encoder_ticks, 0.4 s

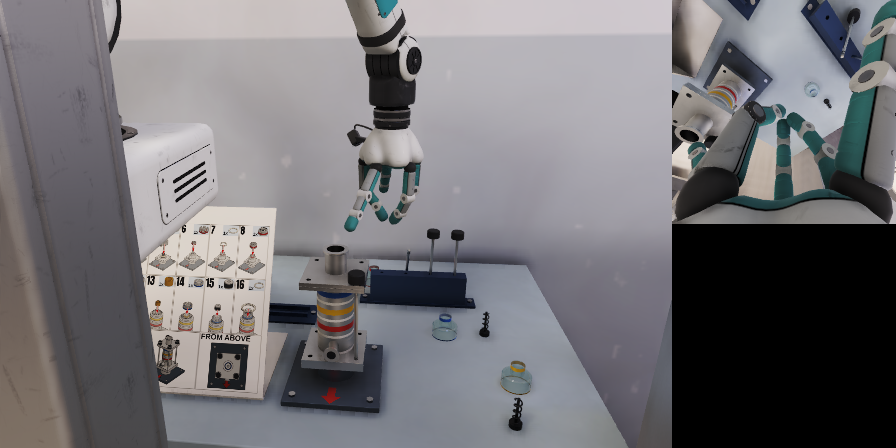R joints 33 40 104 0 36 69, 506 -284 243, 0 0 -100, -20 -98 0, 6, tips 0 -10 147, 112 -36 130, 7 9 147, -7 9 147, -113 -37 129. Torso joints 937. Base. Camera -326 -287 520, 94 11 -34, 11 -99 -1
2419,2502,3233,2048,2453,2835,6,0,-10,147,112,-36,130,7,9,147,-7,9,147,-113,-37,129,937,0,0,2048

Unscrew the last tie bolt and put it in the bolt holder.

2451,2407,3385,2053,2402,3397,5,0,-10,147,113,-37,129,6,8,146,-7,9,147,-113,-37,129,937,0,0,2048
